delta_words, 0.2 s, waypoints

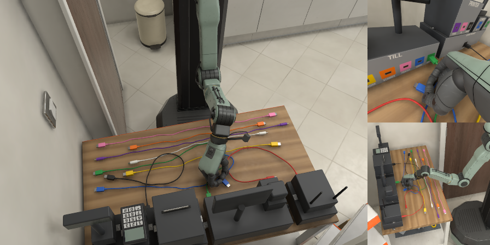R 124 1104 452, 29 91 -28, -69 0 -72, 0, tips 24 48 126, 25 63 130, 8 52 83, -13 49 73. Base. Camera 1108, -1 84 55, 100 2 0

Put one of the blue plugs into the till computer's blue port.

R right 7 up 6 near 1 cw 5 open 1t500504499i501494497m500500499r500500499 B500500500
